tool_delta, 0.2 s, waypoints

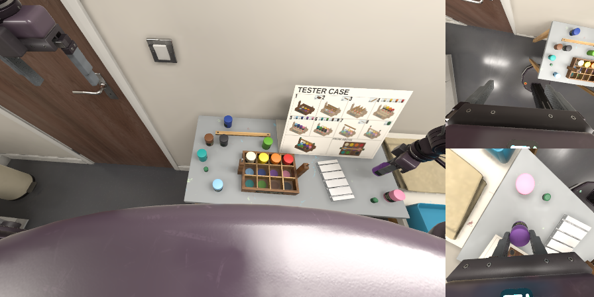R 629 631 250, 0 100 0, -79 0 -61, 40. L -334 256 301, 0 100 0, 100 0 0, 110. Base. Head 0 62. Camera 729, 0 88 47, 100 0 0

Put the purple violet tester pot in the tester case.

R421553480499499500490 L500500500500500500500 B500500500 E505496
